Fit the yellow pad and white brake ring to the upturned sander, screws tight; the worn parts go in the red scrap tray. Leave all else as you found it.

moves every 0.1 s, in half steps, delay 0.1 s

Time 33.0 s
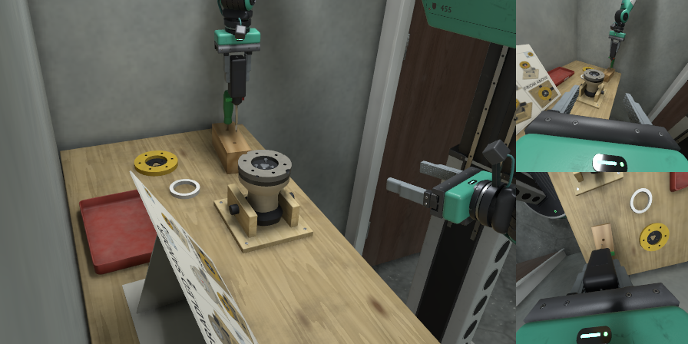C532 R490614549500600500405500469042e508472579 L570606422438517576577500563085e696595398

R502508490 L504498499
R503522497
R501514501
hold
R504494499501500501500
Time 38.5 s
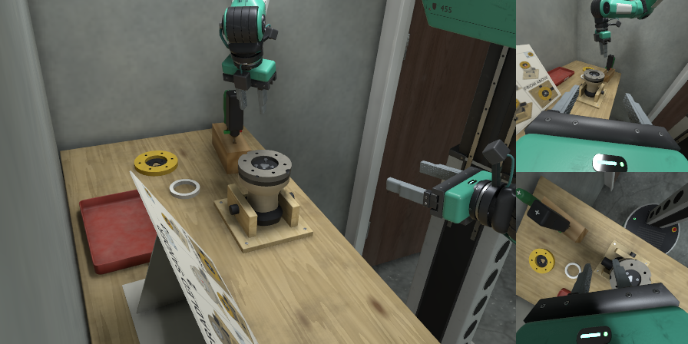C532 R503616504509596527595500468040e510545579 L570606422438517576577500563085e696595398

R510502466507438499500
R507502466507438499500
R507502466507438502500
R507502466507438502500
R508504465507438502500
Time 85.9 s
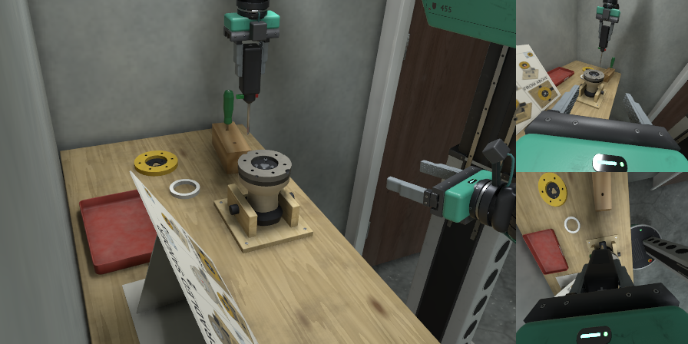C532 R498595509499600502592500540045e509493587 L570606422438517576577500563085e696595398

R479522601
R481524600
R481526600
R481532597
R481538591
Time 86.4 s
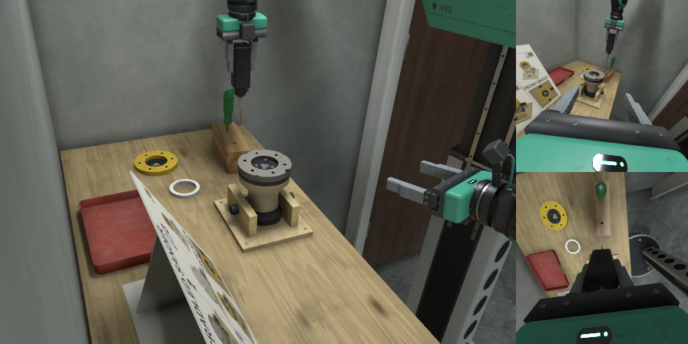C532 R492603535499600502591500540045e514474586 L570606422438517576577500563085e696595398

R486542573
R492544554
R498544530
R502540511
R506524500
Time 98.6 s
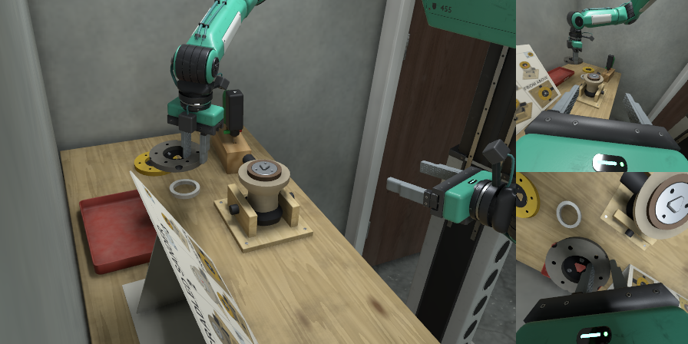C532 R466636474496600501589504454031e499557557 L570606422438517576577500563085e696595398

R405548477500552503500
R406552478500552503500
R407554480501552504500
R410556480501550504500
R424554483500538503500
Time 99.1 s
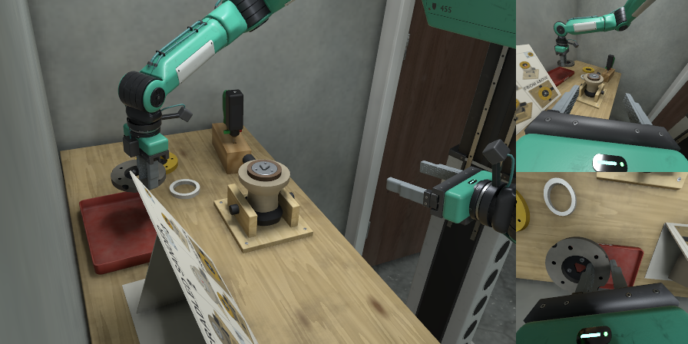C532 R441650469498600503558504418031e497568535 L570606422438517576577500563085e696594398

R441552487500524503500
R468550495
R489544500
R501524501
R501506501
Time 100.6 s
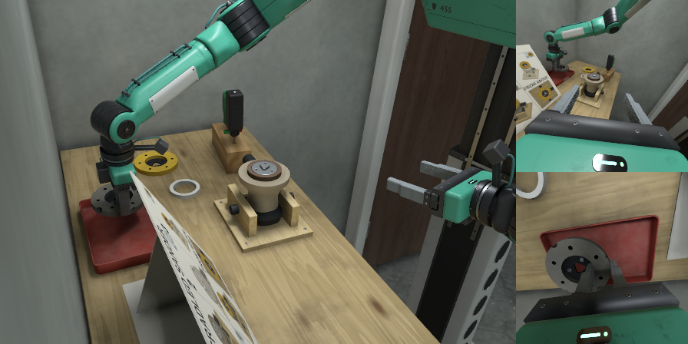C532 R433661462498600503545504411031e496571521 L570606422438517576577500563085e696595398

R503516500
hold
R501498501
hold
R501500501
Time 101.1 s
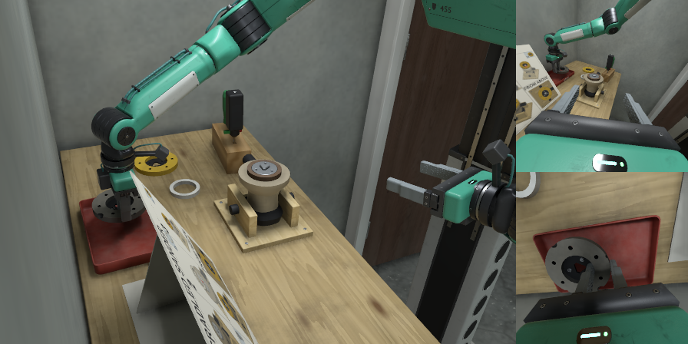C532 R433664462498600503545503411031e497572519 L570606422438517576577500563085e696594398

R497512511501500501500
R494528522
R494540522
R497542511500500503500
R500532503
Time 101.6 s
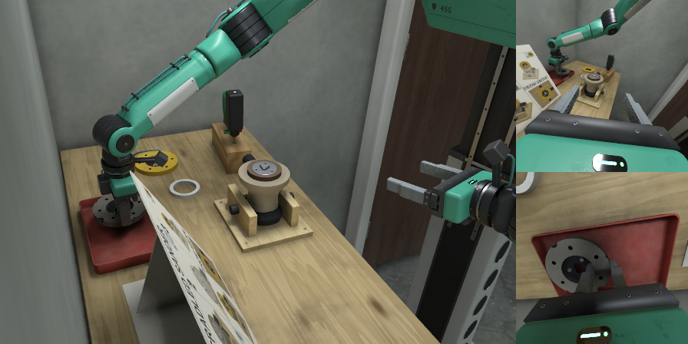C532 R431672465497600503545504411031e498574515 L570606422438517576577500563085e696595398

R503522500501500501510
R503508500500500500507
hold
hold
hold
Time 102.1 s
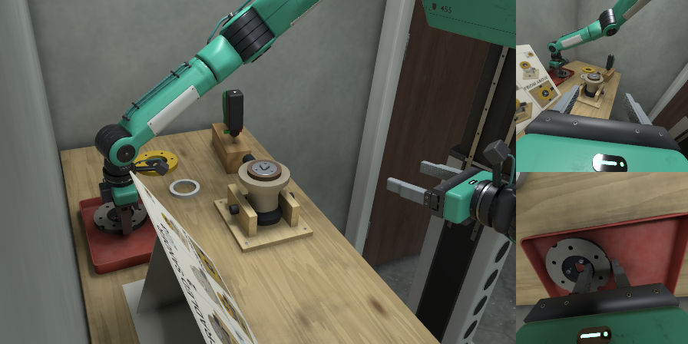C532 R431675465497600503545504411038e499574512 L570606422438517576577500563085e696594398

hold
R503478500
R506456500500502500500
R522438506501512499500
R543434511502524496540
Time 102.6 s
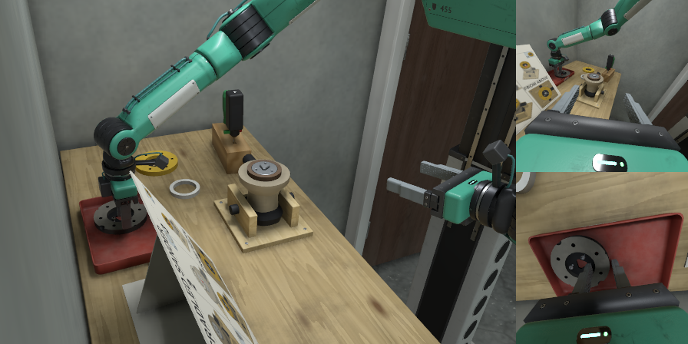C532 R433668466497600504542504409038e498573520 L570606422438517576577500563085e696594398

R555436512500540492540
R559444511500552489540e505492553
R561450509501558486534
R561452509501560486500
R562452511498560486500
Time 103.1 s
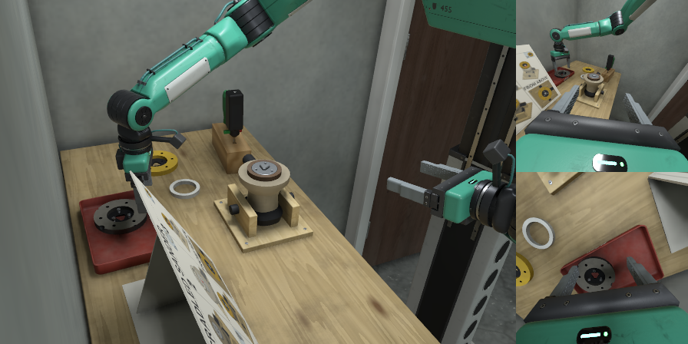C532 R447654469508600503499503400093e500572535 L570606422438517576577500563085e696594398

R562454511496560487500
R561454509496558487500
R561454509496558487500
R561456506495558488500
R561458506493558490500
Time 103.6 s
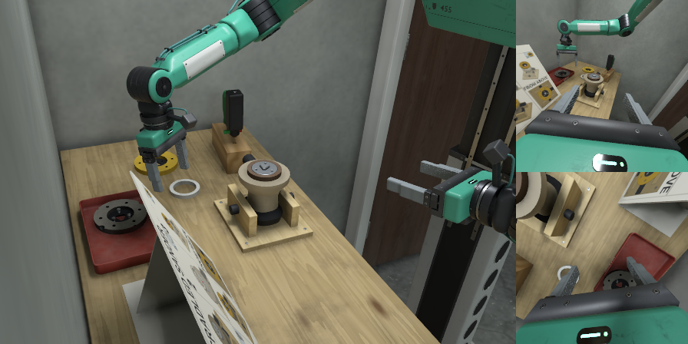C532 R462642471517598493449502414093e507572550 L570606422438517576577500563085e696594398

R562458508490558490500
R562458508489560491500e535490563
R561460506490558493500e539488562
R561460506489558494500
R562464508489558494500
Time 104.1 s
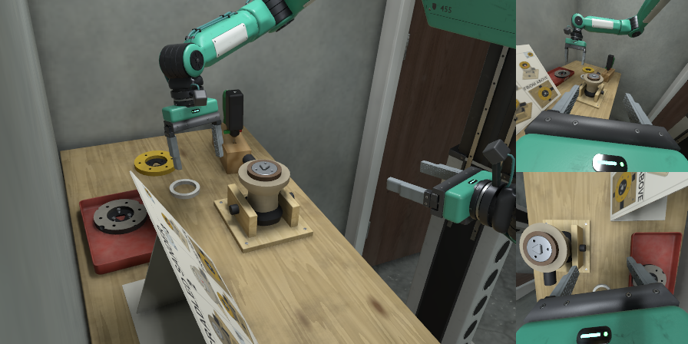C532 R477632473515596475413501452093e517569566 L570606422438517576577500563085e696594398

R562466508487558495500
R562470508487558498500
R563472509487558498500
R566478509487558498500e595520537
R565482508487556501500e635556513
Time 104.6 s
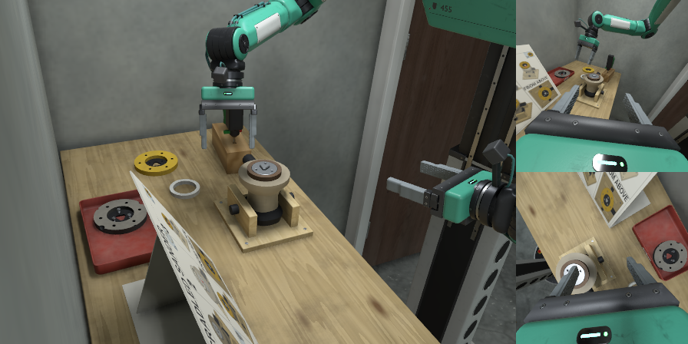C532 R492624476500592460400500502093e536569580 L570606422438517576577500563085e696595398

R565492508489556502500e680584482
R563500509490554504500e706588451
R559518511493544504500e700570434
R552536509494532503500e677548426
R532546505497518503500e627530434
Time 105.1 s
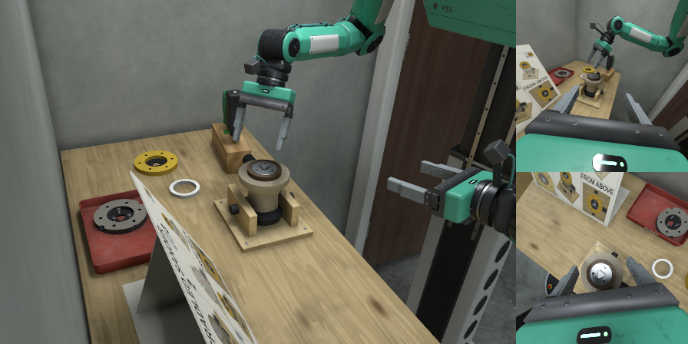C532 R508627479480588457410500543093e584587569 L570606422438517576577500563085e695595398

R514546503e577522445
R503530500e534514466
R500514500
hold
hold
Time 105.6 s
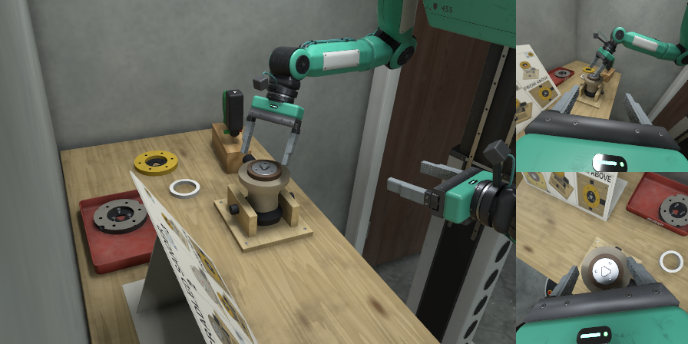C532 R509634479478588457411500546093e594590561 L570606422438517576577500563085e695595398

R501514507e518504484
R501532513e531508471
R501538510e526506475
R501530507e512502489
R500518503e503500497
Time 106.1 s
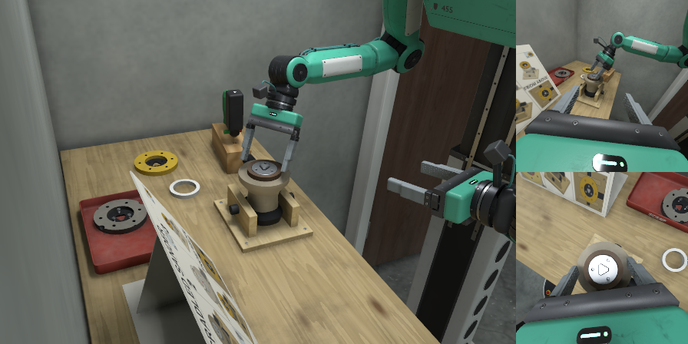C532 R509640481478588457411500546093e598591557 L570606422438517576577500563085e696595398

hold
hold
R501498501500502500460
R503498500500502500460
R503498500500500500460
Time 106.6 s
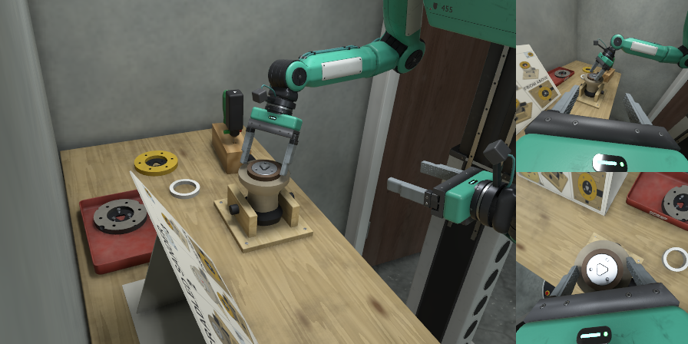C532 R509642482478588458412500547077e599591556 L570606422438517576577500563085e696595398

R500498500500500500490
R500498500500500500490
R500498500499500501490
hold
hold
hold
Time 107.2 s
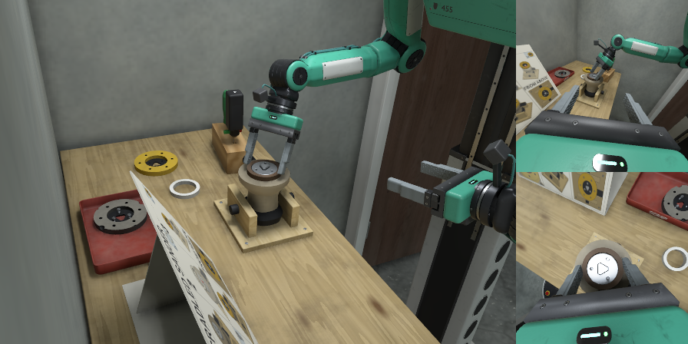C532 R510642482477587457411500546077e599591557 L570606422438517576577500563085e696595398

hold
R500484500
R499468499
R486460494
R471462486500498500500
R444474475500496500500e427526486
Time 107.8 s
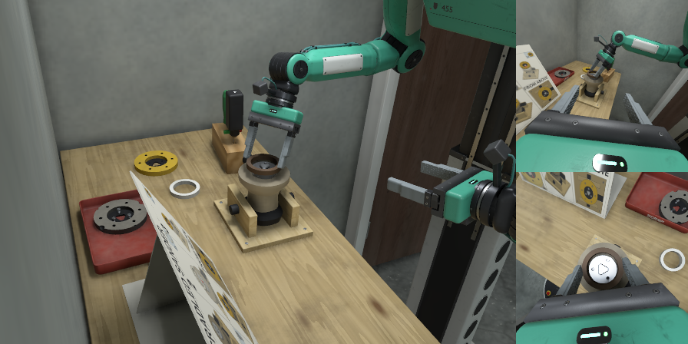C532 R508636481477587457411500546077e595592556 L570606422438517576577500563085e696595398

R421484465500494500500e402532477
R405494460500494500500e389532466
R402500457500492500500e391524459
R404506456500492500500e394518457
R402508457501492501500e397512454
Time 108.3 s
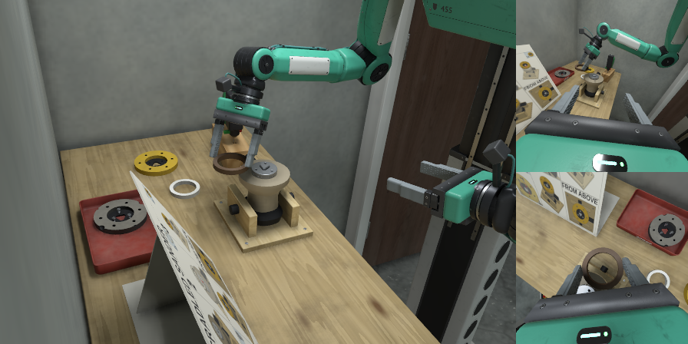C532 R486633471481588456409500541077e568599547 L570606422438517576577500563085e696595398

R405512460501494501500e404508453
R407516458500494500500e410502450
R407524458499492501500e413498447
R407530458499492501500e416494445
R409538461501494501500e420490443
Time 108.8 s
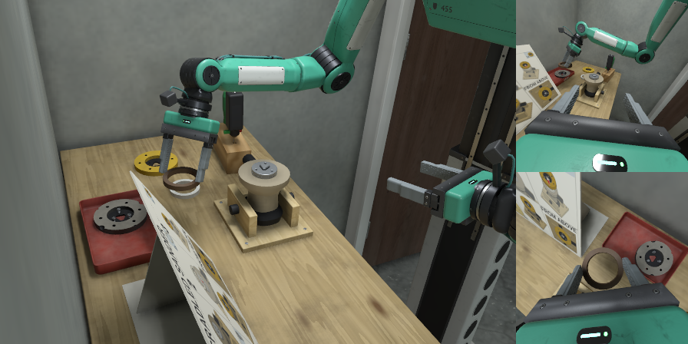C532 R463638460484588455406501535077e549600537 L570606422438517576577500563085e696595398

R414544463501494501500
R419554466500492503500
R425562469500492503500
R437568474
R454570480501498501500
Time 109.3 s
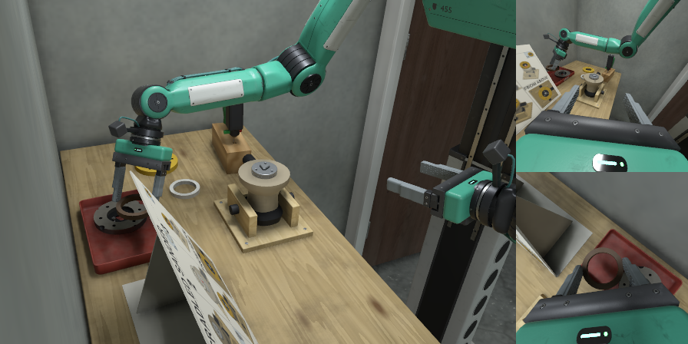C532 R439653450487587453404500528077e526595518 L570606422438517576577500563085e696595398

R476562489501498501500
R493548498
R501528501
R504510502
hold
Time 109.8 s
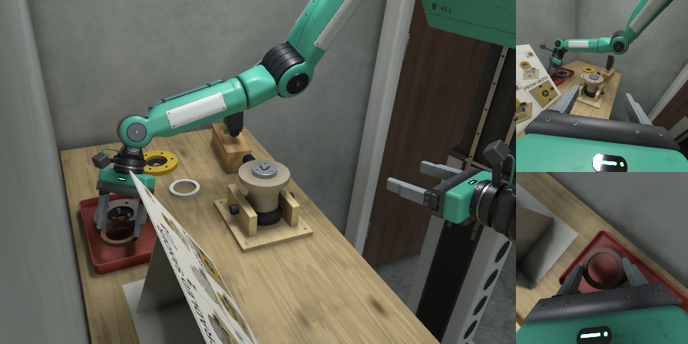C532 R434665447487588454404500527077e522593512 L570606422438517576577500563085e696595398

hold
R505514506
R508530512
R507538510
R504534504
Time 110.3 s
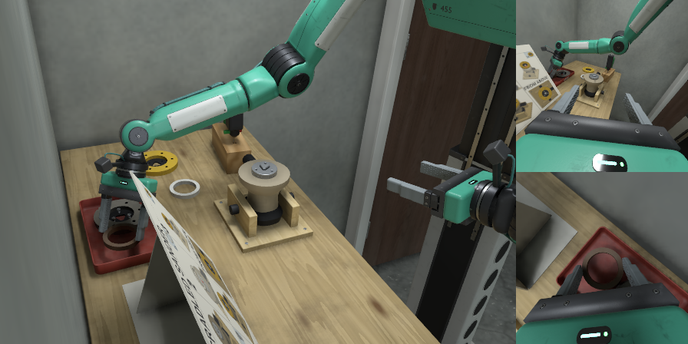C532 R435670449487588454404500527077e522593511 L570606422438517576577500563085e696595398

R501526501499500501500
R501516501499500501510
R503508500
hold
hold
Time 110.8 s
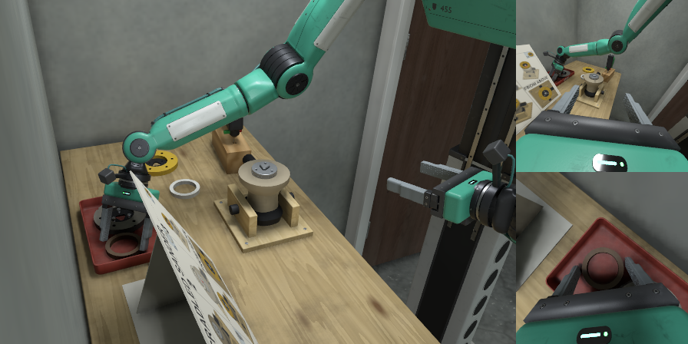C532 R435675449487587453404500527087e522593509 L570606422438517576577500563085e696595398

hold
hold
R503476500
R503456503500502500500
R509446522500510500500e523512542
R517448542500520500510
